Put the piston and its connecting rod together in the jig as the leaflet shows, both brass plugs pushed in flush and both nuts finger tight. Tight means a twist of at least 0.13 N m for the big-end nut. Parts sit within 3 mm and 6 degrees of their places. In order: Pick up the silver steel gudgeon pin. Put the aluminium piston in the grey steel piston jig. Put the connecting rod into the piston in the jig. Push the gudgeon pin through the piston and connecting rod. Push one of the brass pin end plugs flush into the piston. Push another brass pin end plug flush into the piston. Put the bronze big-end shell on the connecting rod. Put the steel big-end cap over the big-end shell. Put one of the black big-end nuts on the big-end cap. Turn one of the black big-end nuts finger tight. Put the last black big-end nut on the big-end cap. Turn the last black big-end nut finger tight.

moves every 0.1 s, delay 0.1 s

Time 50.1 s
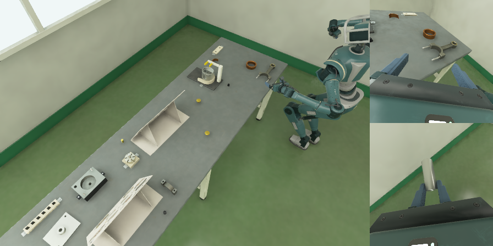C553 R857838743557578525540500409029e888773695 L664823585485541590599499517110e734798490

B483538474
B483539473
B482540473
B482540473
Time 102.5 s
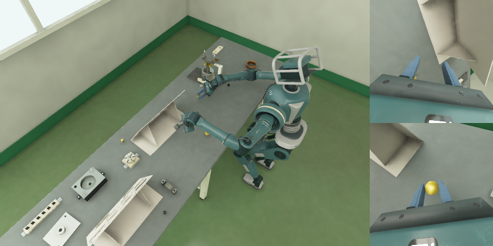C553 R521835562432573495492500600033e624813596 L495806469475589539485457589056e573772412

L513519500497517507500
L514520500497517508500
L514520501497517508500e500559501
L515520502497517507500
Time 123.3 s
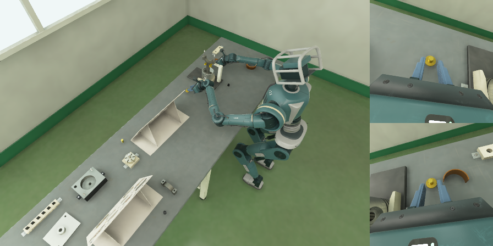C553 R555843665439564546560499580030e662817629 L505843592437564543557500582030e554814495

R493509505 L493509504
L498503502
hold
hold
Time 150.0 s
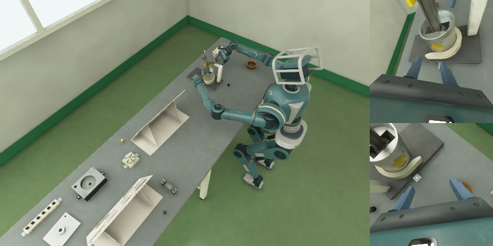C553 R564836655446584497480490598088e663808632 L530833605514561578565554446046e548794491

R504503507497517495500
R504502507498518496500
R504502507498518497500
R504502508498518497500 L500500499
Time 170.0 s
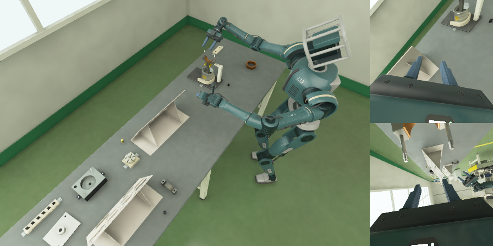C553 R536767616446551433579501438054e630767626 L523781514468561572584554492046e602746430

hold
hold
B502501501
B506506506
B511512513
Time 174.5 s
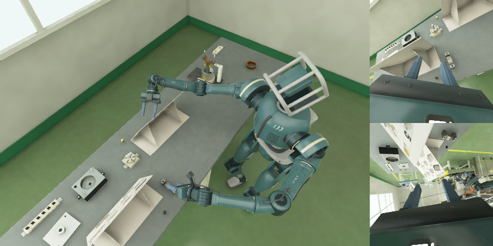C553 R443767461485551415599501483054e521767516 L480781366437561548577554534046e590746330

B511504509
B511504508
B510503508
B510503508
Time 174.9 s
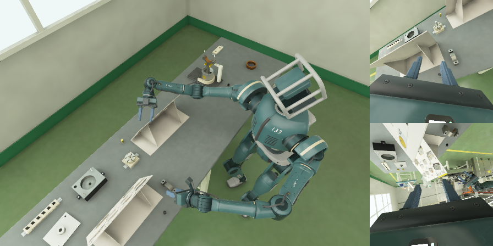C553 R439767453487551415599501486054e515767510 L479781359436561546576554536046e590746326

B509503508
B509503507
B509503507
B508502507
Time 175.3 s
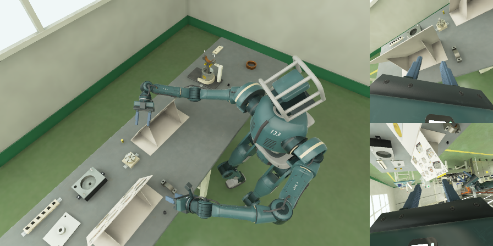C553 R436767445489551415599501489054e510767503 L478781352434561544576554538046e590746321

B507502506
B507502505
B506502505
B505502505
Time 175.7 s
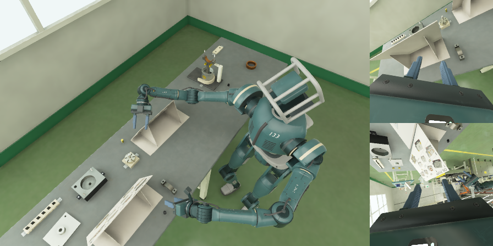C553 R434767439491551414600501490054e507767499 L477781347434561543575554539046e589746319

B505502504
B504501503
B503500502
hold
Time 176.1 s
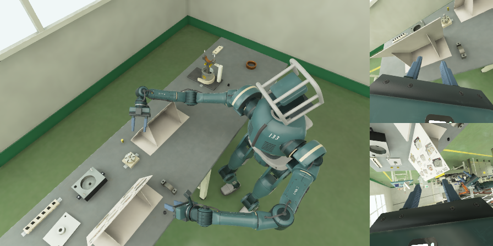C553 R432767436492551414600501491054e505767496 L477781344433561543574554540046e589746317

B501501501
hold
hold
hold
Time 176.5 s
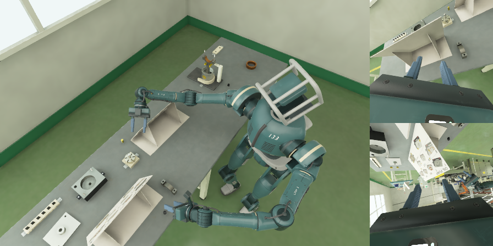C553 R432767435492551414600501492054e505767496 L477781343433561542574554540046e590746317

hold
hold
hold
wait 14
R502501500501500500497
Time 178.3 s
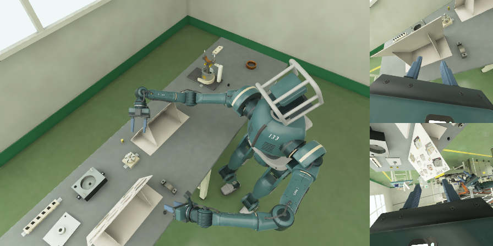C553 R432767435492551414600501492054e505767496 L477781343433561542574554540046e590746317

R511507499504498502500
R522514499508495504500
R530521498512493505500
R534524496514492506500
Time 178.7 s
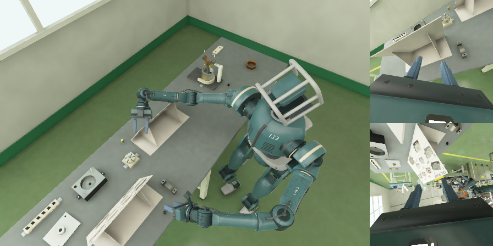C553 R437770434493556417600505495051e506769499 L477781343433561542574554540046e590746317

R535526494515491506500
R534525493515491506500
R531525492515491506500
R529525490515491506500
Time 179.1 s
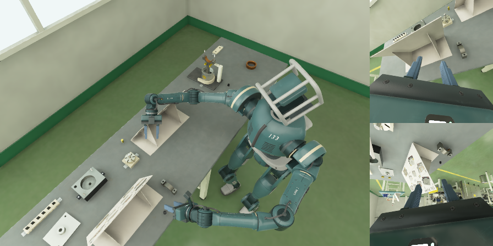C553 R453781431497574433598514511051e511774506 L477781343433561542574554540046e590746317

R526525489515491506500
R524525487515491506500
R522524486515492506500
R519523485514492506500
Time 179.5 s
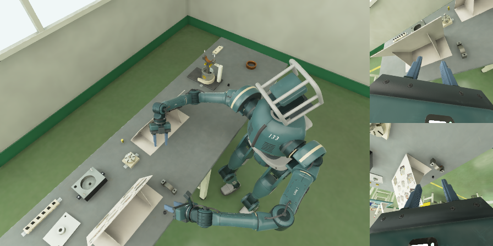C553 R464792426498587450595518527051e511775504 L477781343433561542574554540046e590746317

R517523483514491507500
R516524481515491507500
R514523480515492506500
R511523479515492506500
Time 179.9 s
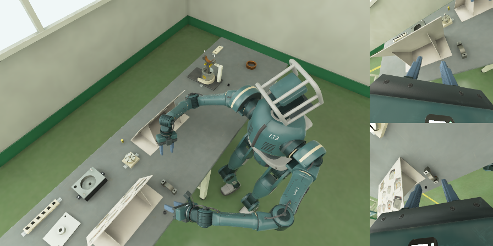C553 R470801420495594467589519541051e509776498 L477781343433561542574554540046e590746317

R508523478515491506500
R507523476515491506500
R505522474515492507500
R503522472514492507500
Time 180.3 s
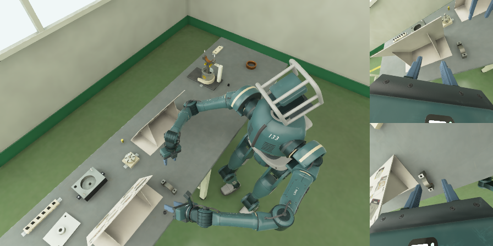C553 R474811410490599488582515556051e506777484 L477781343433561542574554540046e590746317

R501522471514491506500
R499523470515491506500
R497522468515492507500
R496521467514492507500
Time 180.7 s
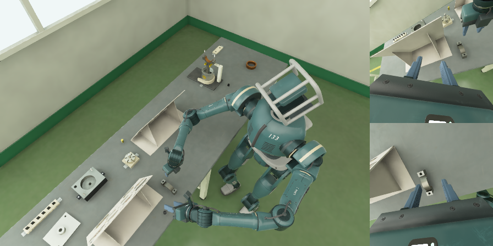C553 R474822397480597511571507570051e507776459 L477781343433561542574554540046e590746317

R495517471511493505500
R495513478508494504500
R497507488504497503500
R499503496
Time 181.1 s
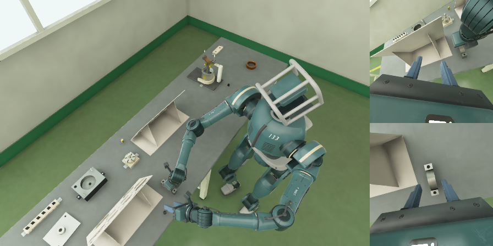C553 R471828386472593524564500577051e512774443 L477781343433561542574554540046e590746317

R500500500500500500500
R500500500
hold
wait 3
R501511501
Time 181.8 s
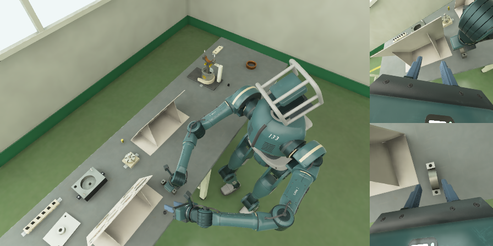C553 R471828385471593524564500577051e512774443 L477781343433561542574554540046e590746317

R502523502
R501528503
R498526504500499500500
R496523504
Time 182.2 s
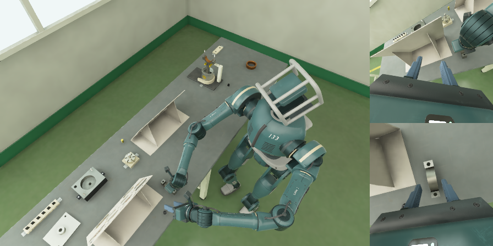C553 R472836386471593524564500577051e513777443 L477781343433561542574554540046e590746317

R496519504
R497510502
R499504501
hold
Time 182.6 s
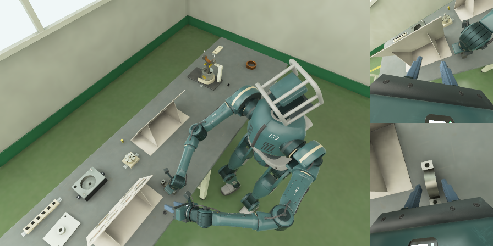C553 R470844388471593524563500577051e514779443 L477781343433561542574554540046e590746317

hold
R499502501 L505492504
R499505502500500500460 L511484508
R500504502500500500460 L520480513
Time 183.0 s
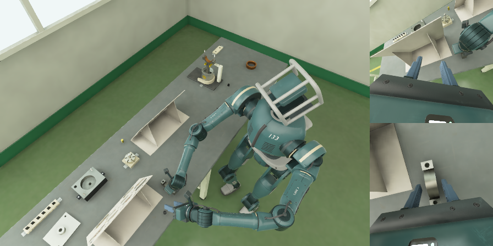C553 R470844388471593524563500577051e515780443 L478780344433561542574554540046e590745316

R500499500500500500460 L526483517
R500488500500500500462 L524488516
R500477500 L518493513
R500468501 L510498508
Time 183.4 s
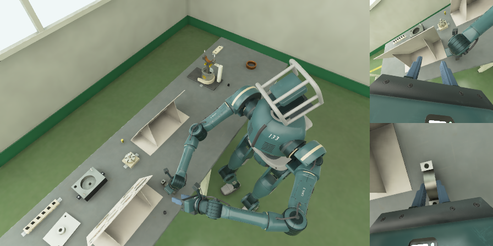C553 R470843388472593524563499577026e513779444 L488773350433561542574554540046e600738310

R505463502 L504499503
R516464509500500501500
R526470517e487495528
R528480519e488494527
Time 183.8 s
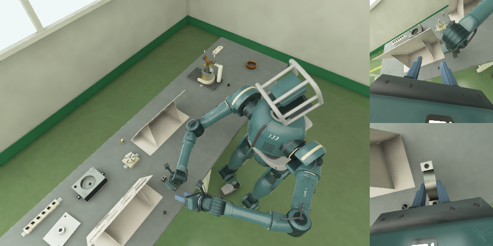C553 R475829391471593523563500577026e509776453 L489773351433561542574554540046e600738310

R523489516e490491520
R513496509e495495510
R505498503e499499503
Re500499500
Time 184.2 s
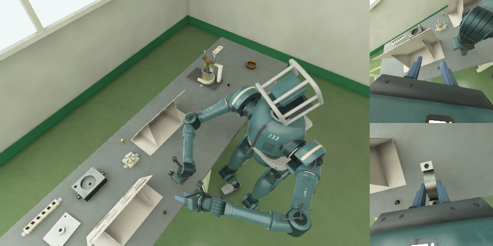C553 R482825396471593524563500577026e506774458 L489773351433561542574554540046e600738310

hold
hold
B500500499
B499500493
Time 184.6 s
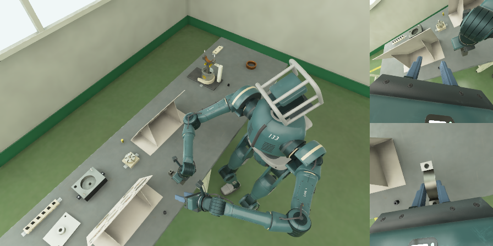C553 R483825396471593524563500577026e506774458 L489773351433561542574554540046e600738310

B497501481
B495502467
L501499501 B493502454
B492502444
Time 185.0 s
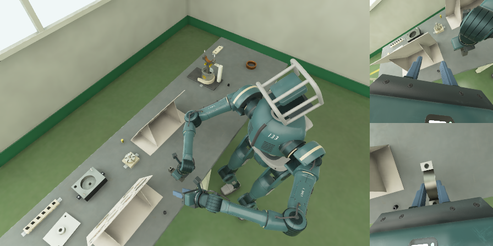C553 R482825406473593526569500573026e511774468 L486773360436561547577554535046e592738312

B491503435
B490503428
B489504424
B488504423
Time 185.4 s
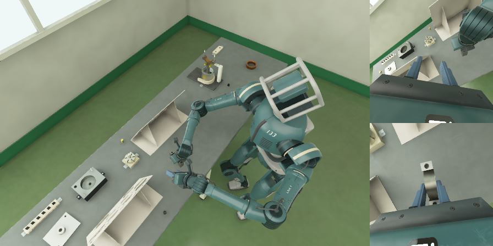C553 R483825434478593531582500558026e524774490 L478773389447561558582554519046e572738321

B489504425
B490503429
B491503436
B492502444
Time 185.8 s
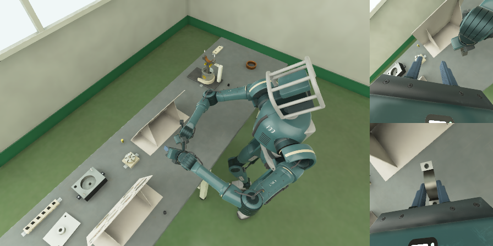C553 R490825461485593534591500541026e539774506 L476773417459561567584554503046e557738331

B493502455
B495501467
B497501481
B500500492
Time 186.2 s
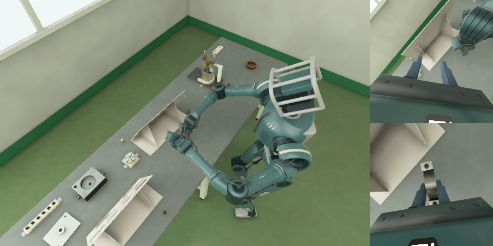C553 R499825480490593536596500527026e554774517 L479773439469561573584554490046e546738342

B502499490
B504496478
B507494463
B509491451
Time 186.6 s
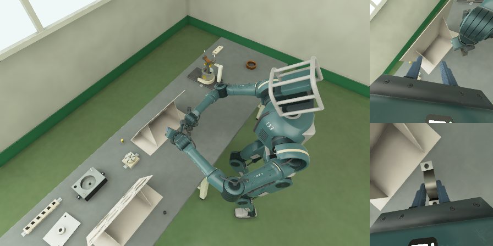C553 R500825487492593537597500523026e557774523 L478773447473561574583554487046e539738349

B511490440
B512488432
B513488427
B513487424
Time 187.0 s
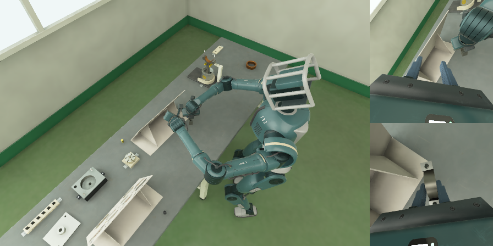C553 R508825515498593537600500505026e571774541 L479773479487561578579554472046e520738373

B513487423
B513487426
B513488431
B511490438
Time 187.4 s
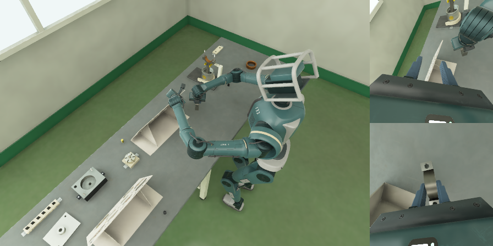C553 R524825546507593537598500482026e591774557 L488773518504561579571554455046e505738405

B509491447
B507493459
B506495471
B503498485
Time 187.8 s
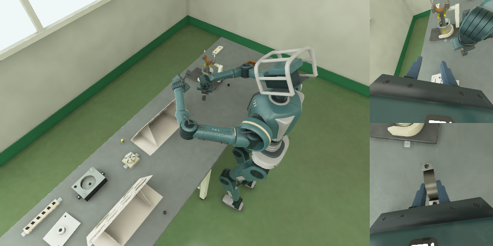C553 R537825563511593535595500469026e603774564 L497773540515561578564554445046e500738422

hold
hold
hold
hold
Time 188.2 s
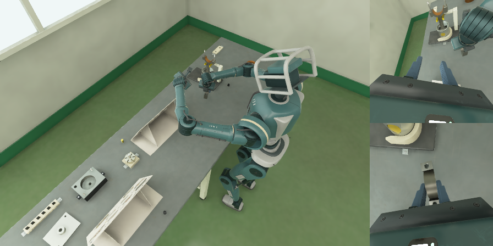C553 R539825566512593535594500467026e605774565 L499773544517561577563554444046e499738426

R499497501
R494488506500496500500
R488478513500492500500
R483468522500489500500
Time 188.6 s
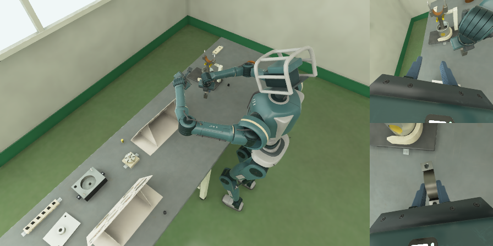C553 R538824567512593535595500469026e605773565 L499773544517561577563554444046e499738426

R480462527501485500500
R480458529501483501500
R483459529500482500500
R487461529500482500500
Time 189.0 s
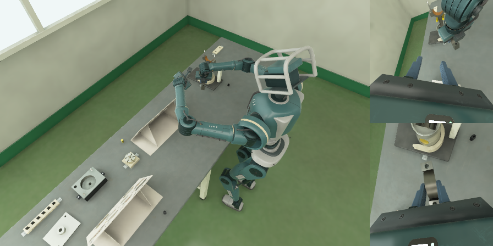C553 R530807579503593537600500492026e603761567 L499773544517561577563554444046e499738426

R491463528501481500500
R495465526501481501500
R499466524501481501500
R505468522501481500500
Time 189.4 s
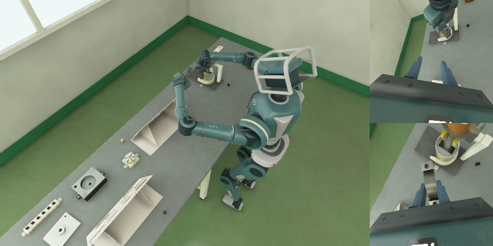C553 R527793591493593536598500520026e606752571 L499773544517561577563554444046e499738426

R509469520500481500500
R514471519500482500500
R518472517501482500500
R523475515501481500500
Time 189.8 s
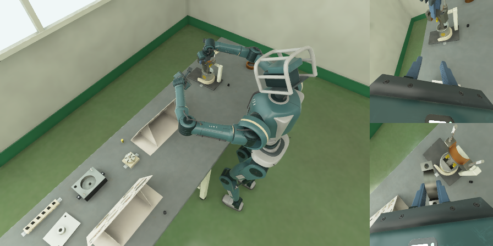C553 R531781600483593533589500546026e614748576 L499773544517561577563554444046e499738426

R527477514500481500500
R532480512500481500500
R534483510500482500500
R532489507500485500500
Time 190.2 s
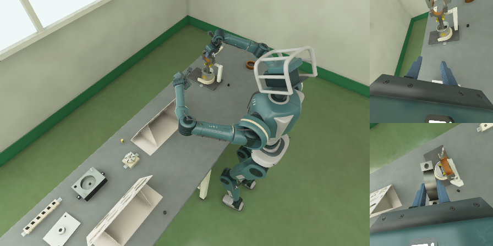C553 R542773605475593528575500566026e625746579 L499773544517561577563554444046e499738426

R526493505500489500500
R515496502501494500500
hold
hold
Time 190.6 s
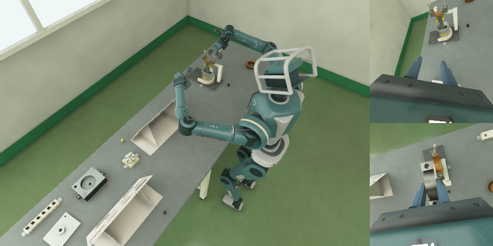C553 R552770607471593524563500578026e637746582 L500773544517561577563554444046e499738426

R500499500500500500500
hold
hold
hold
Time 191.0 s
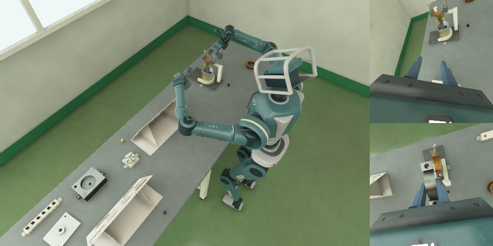C553 R552770607471593524562499578026e637746582 L499773544517561577563554444046e499738426

hold
R500497499
hold
hold
R500498499
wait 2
R494499511
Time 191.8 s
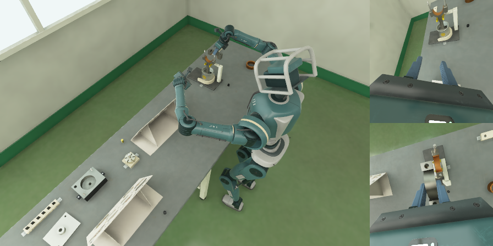C553 R552770607471593524562499578026e637746582 L499773544517561577563554444046e499738426

R488499523499499501500
R483499532
R482500534
R487503525
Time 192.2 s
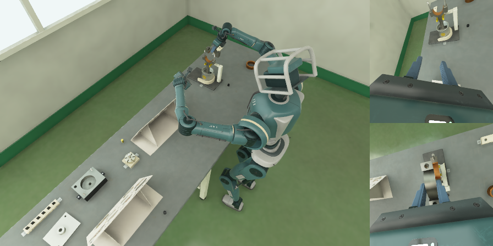C553 R548770615470593522562501579026e631745581 L499773544517561577563554444046e499738426

R493506514
R497508505
R499509501
R500509499
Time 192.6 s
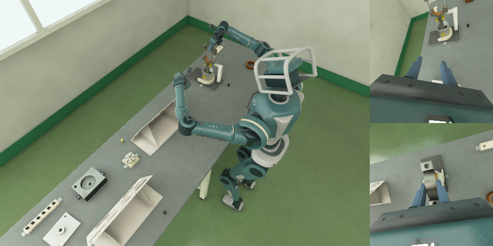C553 R544773623470593523562501579026e625745579 L499773544517561577563554444046e499738426

R501508500
R501504500
hold
R500498499
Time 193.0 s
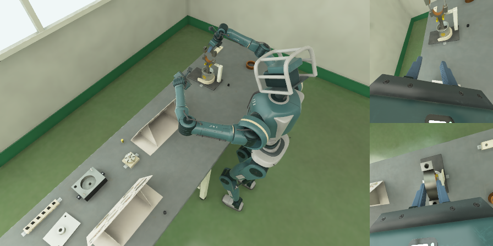C553 R544777623470593523562501579026e626747580 L499773544517561577563554444046e499738426

hold
R500499499
R500507499
R500517499
R501520500
R500517500
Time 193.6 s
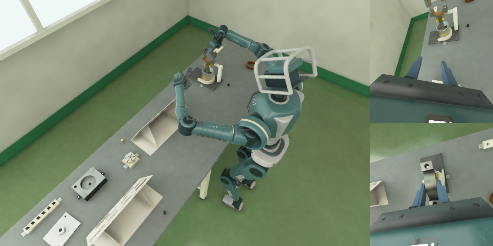C553 R544781623470593523562500579026e627749580 L499773544517561577563554444046e499738426

R500512499
R500509499
R500504499
R501503499
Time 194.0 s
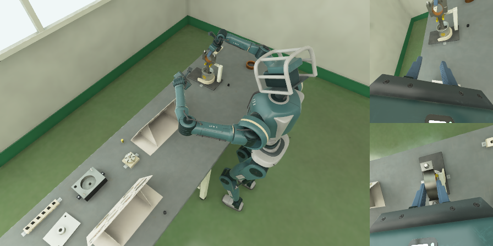C553 R544787623470592523562500579026e628752580 L499773544517561577563554444046e499738426

hold
hold
R500503500498500499518 L499496488500498495494
R500501499 L499492474500495489500
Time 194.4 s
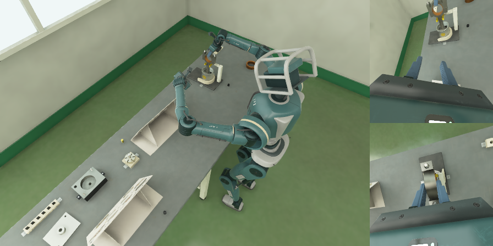C553 R544787623470592524562500579026e628752580 L500773544517561577563553444046e498738424

R502492498 L498490464500492486500
R505481496 L499490460500492484500
R508474495 L498492459499491483500
R509472494 L497496460499490483500
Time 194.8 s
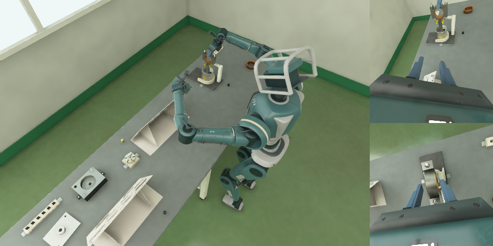C553 R546782622470593522562501579044e629749580 L498768528520558579579538452040e498739407

R507475495 L496499461499490484500
R505481496 L496502461498490484500
R503490498 L496505461497490484500
L496508461497489485500
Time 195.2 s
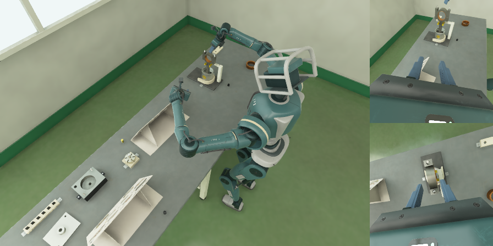C553 R548773620470593522562501579044e630746581 L496768511521555581592516465040e501741391

L496511460497489485500e515502464
R500500500 L496513460497489485500
L496515460497488486500
L496518460496488486500
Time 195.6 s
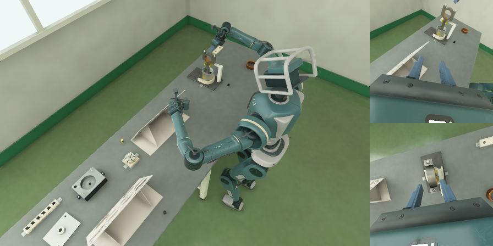C553 R548773620470593522562501579044e630746581 L494773494519555582598494482040e508743375

L497519459495488486500
L497521458495487486500
L498524458495487487500
L499525457494487487500
